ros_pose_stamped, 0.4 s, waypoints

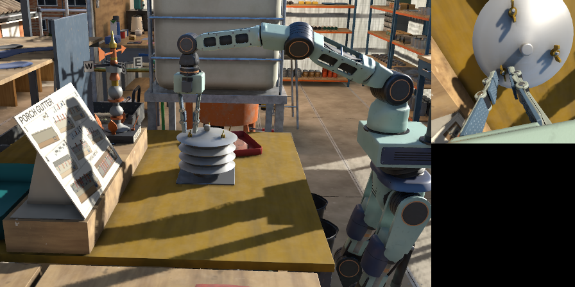R 701 19 1067, 0 0 -100, -99 12 0, 24. Base. Camera 556 1664 1548, 3 -95 -31, -100 -4 1
pose: {position: {x: 0.7006, y: 0.0185, z: 1.0673}, orientation: {x: -0.664, y: 0.747, z: 0.001, w: 0.001}}
gripper: {position: 0.0240}
base: {forward: 0.0000, left: 0.0000, turn_left: 0.000}

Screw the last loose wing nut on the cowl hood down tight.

pose: {position: {x: 0.6715, y: 0.0146, z: 1.1253}, orientation: {x: -0.749, y: 0.663, z: 0.001, w: 0.001}}
gripper: {position: 0.0640}
base: {forward: -0.0004, left: 0.0000, turn_left: 0.000}
